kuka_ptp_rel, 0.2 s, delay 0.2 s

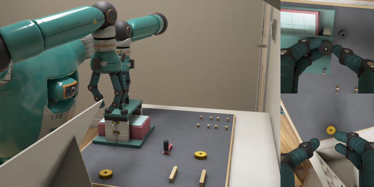R joints 115 72 -63 115 109 -100 78, 433 -172 1010, 0 1 -100, 100 -9 0, 24, tips 0 -21 146, 12 20 146, -12 20 147. L joints 115 70 -68 140 -74 88 -163, 319 133 941, 0 0 -100, -16 99 0, 16, tips 0 17 145, 12 -17 147, -12 -15 147. Torso joints 399. Base. Camera 898 -932 1285, -42 87 -27, 90 43 -2

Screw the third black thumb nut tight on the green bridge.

R: PTP_REL {A1 -0.01, A2 -0.01, A3 -0.01, A4 -0.05, A5 -0.01, A6 -0.01, A7 -0.04}
R: GRIP(24.6)
L: GRIP(24.4)
L: SET_thumb({thumb_x 0.0, thumb_y 2.5, thumb_z 0.2})
L: SET_index({index_x 0.0, index_y -1.1, index_z 0.2})
L: SET_middle({middle_x 0.0, middle_y -2.3, middle_z 0.0})
